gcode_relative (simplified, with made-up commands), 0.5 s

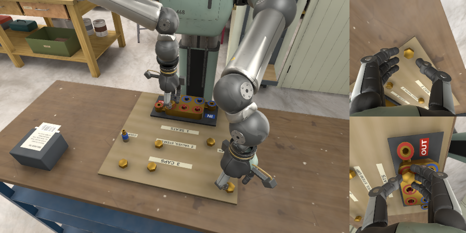R 422 -31 78, -5 0 -100, -100 2 5, 23, tips 0 -19 145, 23 14 145, 0 21 147, -23 14 145. L 702 222 72, -4 4 -100, 75 -66 -5, 37, tips 0 27 144, 23 -27 146, 0 -27 146, -23 -27 146. Base. Camera 1013 140 618, -68 -18 -71, -24 97 -2

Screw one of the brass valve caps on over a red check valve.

T1 G91 G1 X-1.7 Y-1.7 Z-0.3 A0.1 B-0.1 C-62.2 S7.5
T2 G91 G1 X0.0 Y0.0 Z0.0 A0.0 B0.0 C0.0 S37.6
